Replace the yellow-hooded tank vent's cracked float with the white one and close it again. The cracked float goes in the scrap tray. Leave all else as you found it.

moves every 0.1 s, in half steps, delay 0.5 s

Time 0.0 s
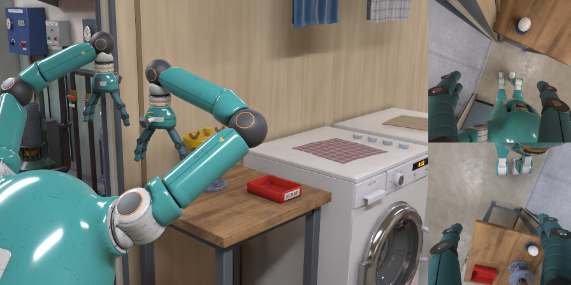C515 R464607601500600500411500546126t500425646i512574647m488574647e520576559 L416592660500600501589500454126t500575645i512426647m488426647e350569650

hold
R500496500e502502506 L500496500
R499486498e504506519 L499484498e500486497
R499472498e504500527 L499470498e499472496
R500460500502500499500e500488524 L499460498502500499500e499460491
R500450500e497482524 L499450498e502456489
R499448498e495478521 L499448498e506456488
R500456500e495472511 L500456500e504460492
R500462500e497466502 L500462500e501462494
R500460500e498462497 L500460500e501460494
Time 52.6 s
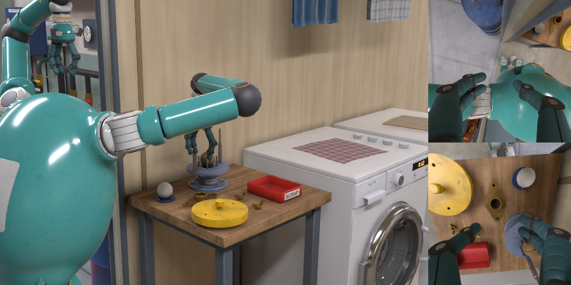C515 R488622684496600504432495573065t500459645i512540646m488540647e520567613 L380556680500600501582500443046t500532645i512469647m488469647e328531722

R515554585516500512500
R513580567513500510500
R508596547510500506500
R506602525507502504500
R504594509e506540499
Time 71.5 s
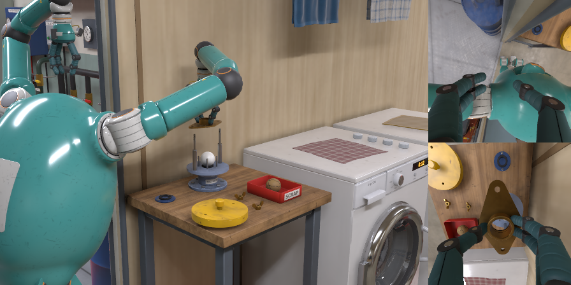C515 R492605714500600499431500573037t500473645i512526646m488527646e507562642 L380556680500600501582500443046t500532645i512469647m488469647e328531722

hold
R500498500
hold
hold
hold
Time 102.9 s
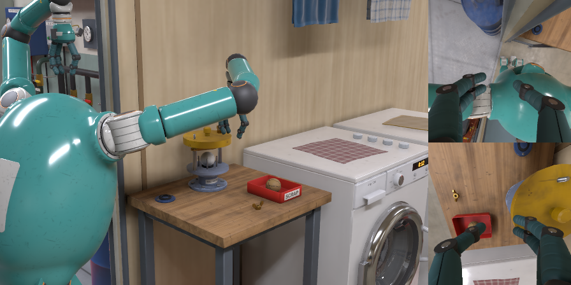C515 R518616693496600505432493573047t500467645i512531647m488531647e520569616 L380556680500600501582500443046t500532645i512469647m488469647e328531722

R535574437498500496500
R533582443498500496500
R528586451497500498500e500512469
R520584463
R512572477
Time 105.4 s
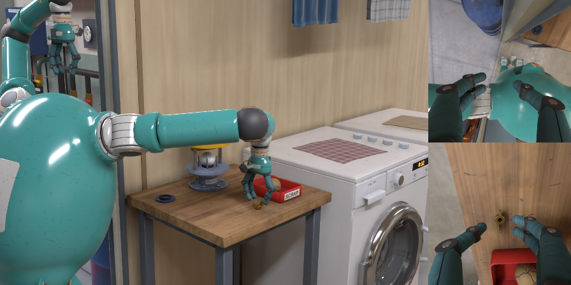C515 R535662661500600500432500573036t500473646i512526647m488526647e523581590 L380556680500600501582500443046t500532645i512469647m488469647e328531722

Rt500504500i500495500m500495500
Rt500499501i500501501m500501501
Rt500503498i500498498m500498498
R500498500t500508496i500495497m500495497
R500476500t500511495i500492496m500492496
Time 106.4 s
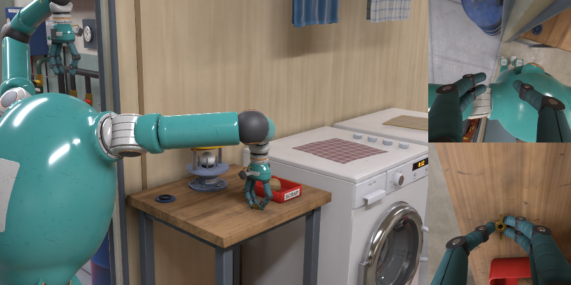C515 R535663661500600500432500573012t500485644i512514646m488514646e524582590 L380556680500600501582500443046t500532645i512469647m488469647e328531722

R448416543
R443420550
R440428552
R437432555
R434438558e490476569
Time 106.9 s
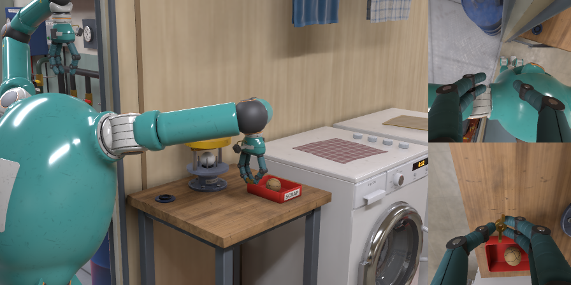C515 R528640667500600500432500573011t500486644i512514646m488513646e523574592 L380556680500600501582500443046t500532645i512469647m488469647e328531722

R430442560
R429448562t500505498i500496498m500496498
R427452565
R424460566
R424468566m500495498e464478581
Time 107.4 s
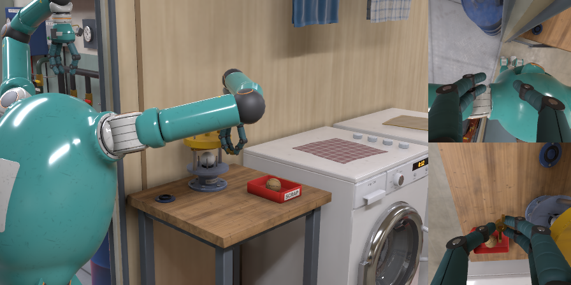C515 R511620681500600500432500573011t500486644i512514646m488513646e521570608 L380556680500600501582500443046t500532645i512469647m488469647e328531722

R430486563
R438504554
R461522532
R483524516
R497518505
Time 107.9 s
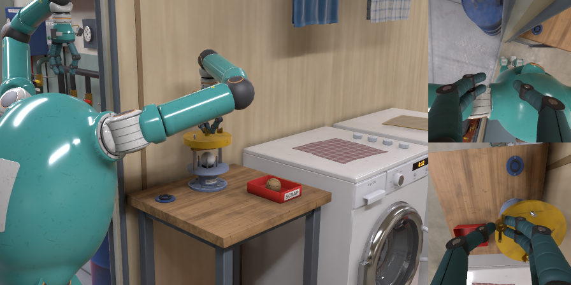C515 R491608699500600500432500573012t500485644i512514646m488513646e514564630 L380556680500600501582500443046t500532645i512469647m488469647e328531722

hold
hold
hold
hold
hold
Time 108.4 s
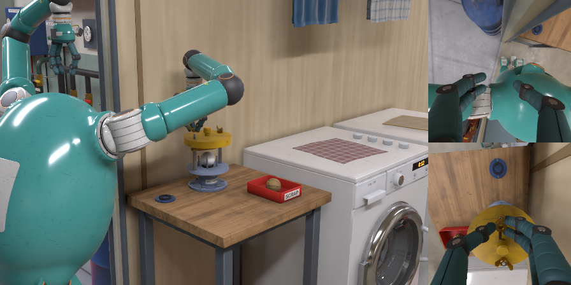C515 R482612707500600500432500573012t500485644i512514646m488513646e510566639 L380556680500600501582500443046t500532645i512469647m488469647e328531722

hold
R500502500
R500506500
R500508500
R500508500
R500510500
R500510500
R500510500
R500510500
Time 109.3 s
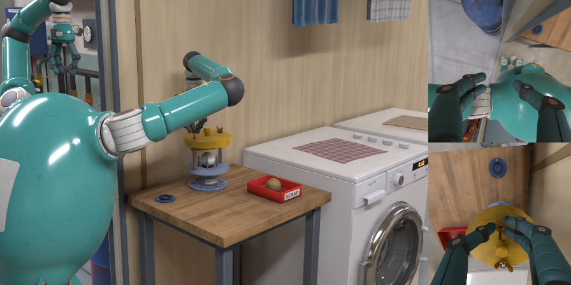C515 R482613707500600500432500573012t500485644i512514646m488513646e510566639 L380556680500600501582500443046t500532645i512469647m488469647e328531722

R500508500
R500504500
hold
hold
hold
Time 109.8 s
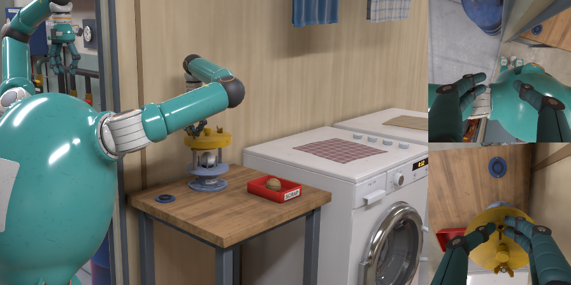C515 R482615707500600500432500573012t500485644i512514646m488513646e511568639 L380556680500600501582500443046t500532645i512469647m488469647e328531722

Rt500503499i500498499m500497499
R500496500t500501500i500499500m500499500
Rt500499500i500502500m500502500
R497494501t500497500i500503500m500503500
R493492500t500496500i500504500m500504500
R486492500t500491500i500508500m500509500
R478494501502498501500t500487501i500513501m500514501
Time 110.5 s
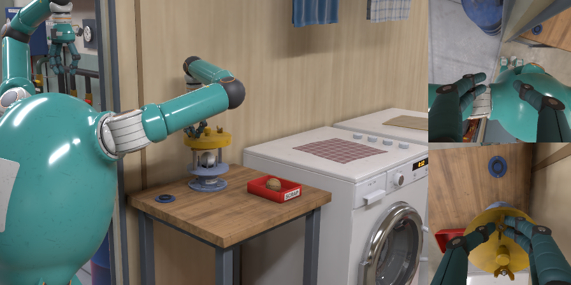C515 R482616707500600500432500573012t500485644i512514645m488513646e511568639 L380556680500600501582500443046t500532645i512469647m488469647e328531722

R474496500i500512501
R471498501504500505500t500492500m500508500
R471498508507500507500m500504500
R473496521510500511500t500498500i500502500e498500503
R474496534511500512500
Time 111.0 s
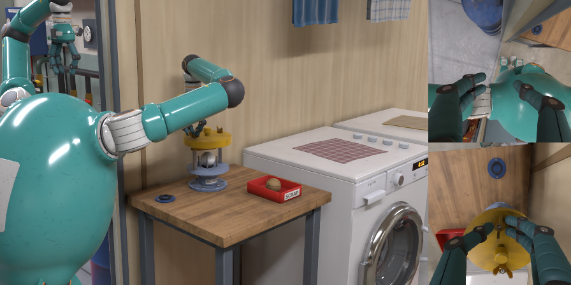C515 R480615707500600500432500573025t500478645i512520646m488520646e510567640 L380556680500600501582500443046t500532645i512469647m488469647e328531722

R491496541513500510500
R510498544507500507500t500503500
R531500533500500500500t500504500
R546504517494500494500
R547506492490500489500t500503499
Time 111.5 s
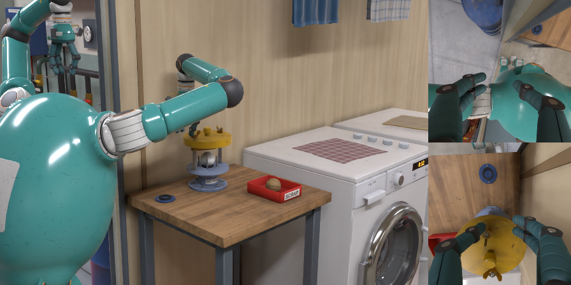C515 R473614710494600506432491573048t500466646i512530647m488530647e509567641 L380556680500600501582500443046t500532645i512469647m488469647e328531722

R536508468487500487500
R514506455489500488500t500498500
R489504453493500493500t500495501e510488480
R467500466498500499500
R454498483506500506500t500494501
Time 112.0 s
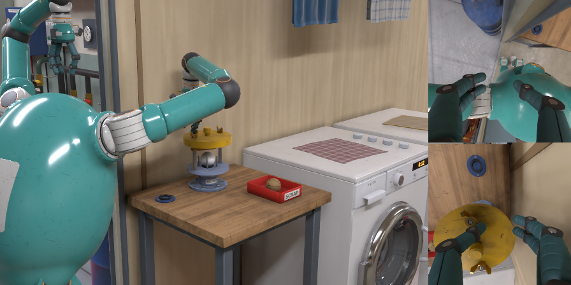C515 R478614718493599508432489573043t500471645i512531647m488530647e507569644 L380556680500600501582500443046t500532645i512469647m488469647e328531722

R454496509511500512500
R467496531513500513500
R487496544511500512500
R509498546507500507500t500504500
R533500534502500501500
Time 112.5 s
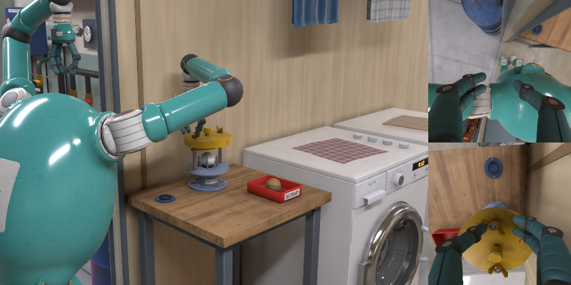C515 R477615708499600502432498573046t500468646i512531647m488530647e510567640 L380556680500600501582500443046t500532645i512469647m488469647e328531722

R546504517494500494500t500504500
R546506494490500489500
R539506472487500487500
R517506457489500488500t500498500e508488484
R495506452491500492500e509488482
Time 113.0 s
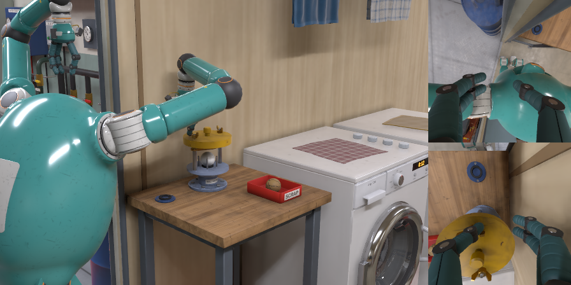C515 R473614717490599511433485572049t500465646i512531647m488530647e508569643 L380556680500600501582500443046t500532645i512469647m488469647e328531722

R471502463498500499500t500496500e508490484
R455498481504500505500t500496500e505500492
R455494508510500511500e501502498
R465496530513500513500
R485496543511500512500t500502500
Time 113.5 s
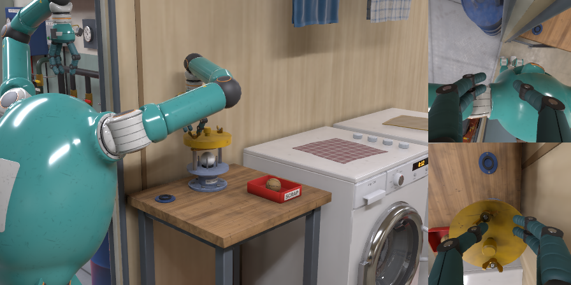C515 R481615712499600502432498573043t500471645i512531647m488530647e509567641 L380556680500600501582500443046t500532645i512469647m488469647e328531722

R509498546509500508500
R533500534502500501500t500505500
R545502519496500495500t500505499
R545506495490500489500
R539508472487498487500
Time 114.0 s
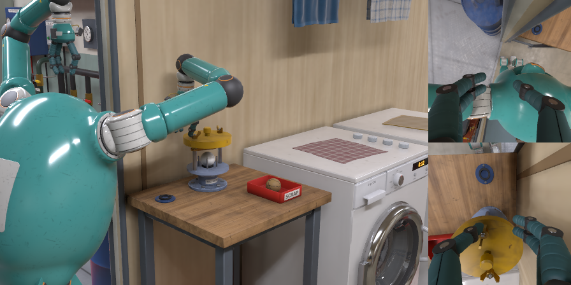C515 R471614712492599508432489573050t500464646i512531647m488530647e509568642 L380556680500600501582500443046t500532645i512469647m488469647e328531722

R517506457489500488500
R495504452492500490500t500496501
R471502463497500498500t500495501
R456500480504500505500t500494502
R455496505510500511500t500497501e502500497
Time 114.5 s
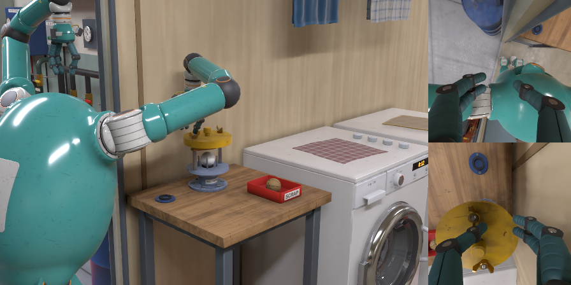C515 R479615717495600505432492573042t500472644i512531647m488530647e508568643 L380556680500600501582500443046t500532645i512469647m488469647e328531722

R464494527513500513500e497500505
R485496543511500512500
R506498546509500508500t500504500
R529500537503500502500t500505499
R547504520495500497500
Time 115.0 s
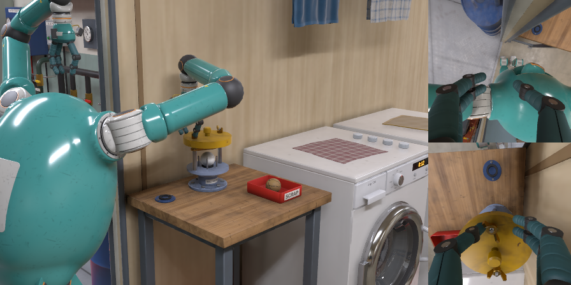C515 R475615708497600504432495573048t500466646i512531647m488530647e510568640 L380556680500600501582500443046t500532645i512469647m488469647e328531722

R549506497490500489500t500503499
R539506475488500485500
R519506458489500488500
R495504452491500492500t500496501
R472502461497500498500
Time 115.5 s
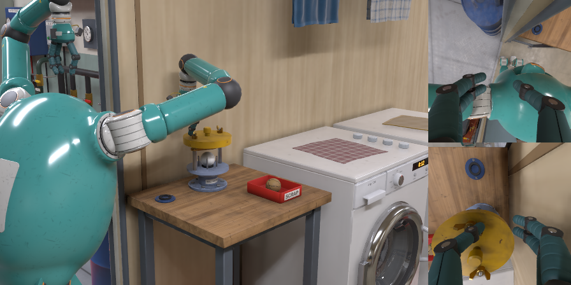C515 R475614718490599510433486573046t500467646i512531647m488530647e508569644 L380556680500600501582500443046t500532645i512469647m488469647e328531722

R457498478502500504500t500495501e505492489
R459498498506500509500
R469496512509500508500
R482498510506500506500
Rt500502500
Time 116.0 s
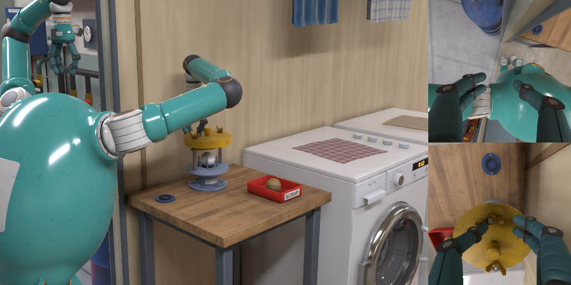C515 R480616710500600501432499573044t500470645i512531647m488530647e509568641 L380556680500600501582500443046t500532645i512469647m488469647e328531722

R499500502t500504500
hold
Rt500505499
R498500503502500501500t500505499
R496500507503500502500t500505499
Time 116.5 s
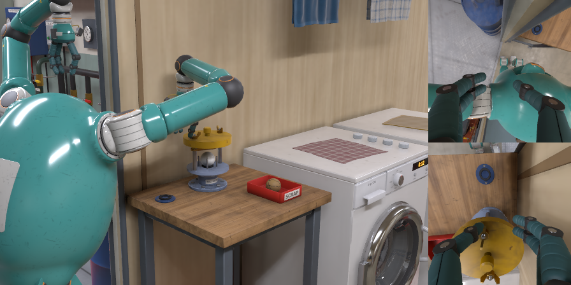C515 R472615709494600506432492573050t500464646i512531647m488530647e510568640 L380556680500600501582500443046t500532645i512469647m488469647e328531722

R495498511503500502500t500505499
R495498511502500504500t500505499
R497498512502500504500t500506499
R497498512503498502500
R499498513503498502500
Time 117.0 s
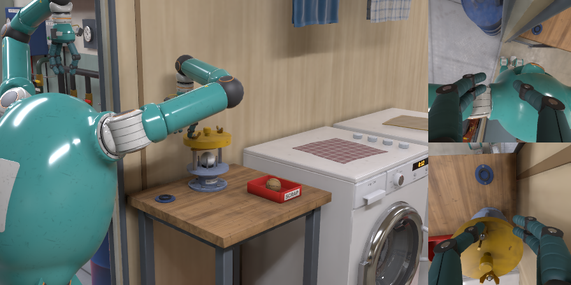C515 R472615710494600507432491573048t500466646i512531647m488530647e510568640 L380556680500600501582500443046t500532645i512469647m488469647e328531722

R502498513503500502500t500505499
R503498514503500502500
R503498514503500502500
R506500513
R508500514
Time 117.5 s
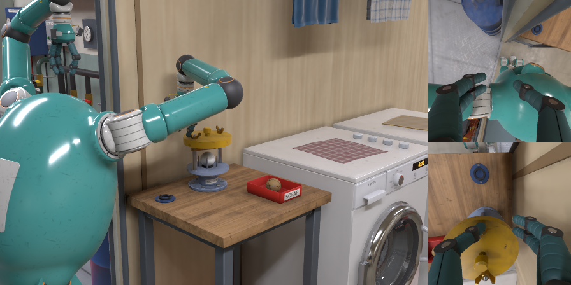C515 R471615713491599509432487572046t500468645i512531647m488530647e509569641 L380556680500600501582500443046t500532645i512469647m488469647e328531722

R508500514
R510498514
R513498513
R498500499t500502500
Rt500501500
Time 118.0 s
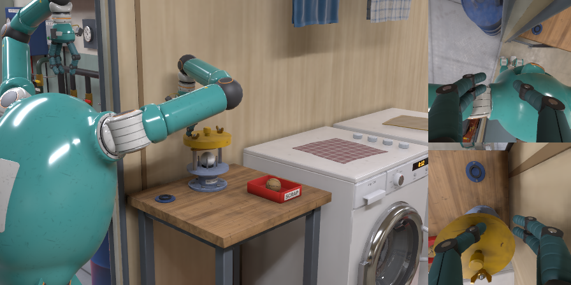C515 R472615715489599511433485573045t500468645i512531647m488530647e509569642 L380556680500600501582500443046t500532645i512469647m488469647e328531722

Rt500499500
Rt500497501
R500500500
Rt500497501
R498498499t500491500i500508500m500508500
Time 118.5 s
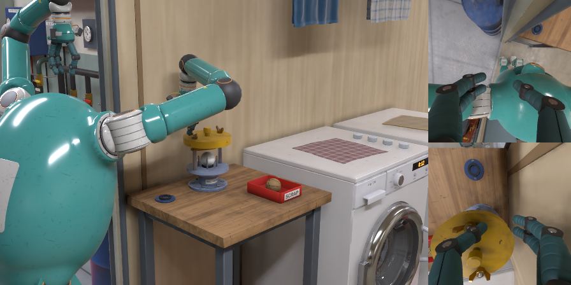C515 R471614716489599511433485573042t500472645i512531647m488530647e509569643 L380556680500600501582500443046t500532645i512469647m488469647e328531722

R495496492t500486500i500510500m500511500
R495484490t500487499
R497464493t500494500
R505442492498500499500t500499500
R515426483497500498500
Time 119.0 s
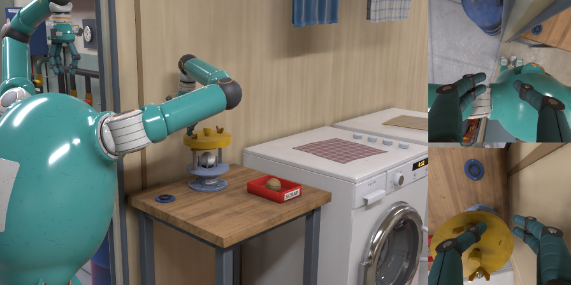C515 R472614716490599511433485572047t500468646i512532647m488531647e509569643 L380556680500600501582500443046t500532645i512469647m488469647e328531722

R532424471498500496500i500501500
R549436455496500495500t500501500e512466462
R562454442493500496500e517474454
R568470436492500495500e522484445
R571490436493500493500
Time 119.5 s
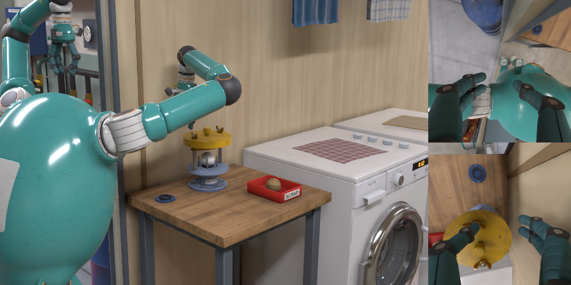C515 R472603713490599510433486572067t500457646i512540647m488541647e508564641 L380556680500600501582500443046t500532645i512469647m488469647e328531722

R572500434494500491500e524494435
R567516438493500493500e520492434
R560530445493500496500e518500441
R543534461495500497500
R525534478
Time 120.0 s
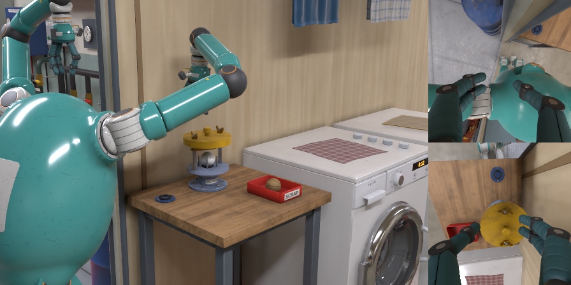C515 R489591698495600505432493573067t500458646i512541647m488541647e513559628 L380556680500600501582500443046t500532645i512469647m488469647e328531722

R510524492
R503510499499500497500
R500502500
hold
hold
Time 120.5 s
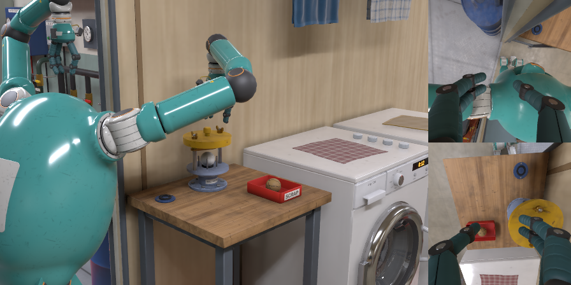C515 R503598685499600500432499573067t500458646i512541647m488541647e518560614 L380556680500600501582500443046t500532645i512469647m488469647e328531722

hold
hold
hold
hold
hold
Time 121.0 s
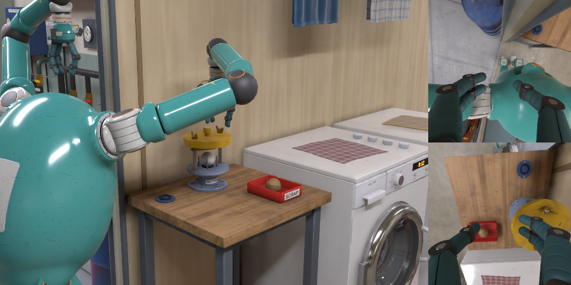C515 R503600685500600500432500573067t500458646i512541647m488541647e518560614 L380556680500600501582500443046t500532645i512469647m488469647e328531722

hold
hold
hold
hold
hold
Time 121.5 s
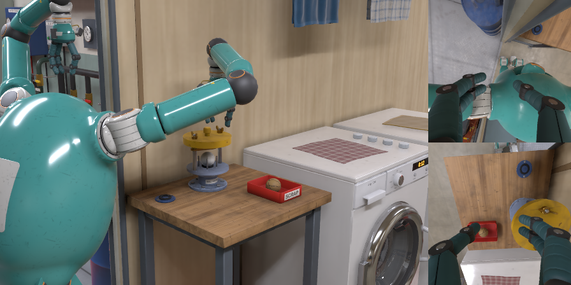C515 R503600685500600500432500573067t500458646i512541647m488541647e518560614 L380556680500600501582500443046t500532645i512469647m488469647e328531722

done
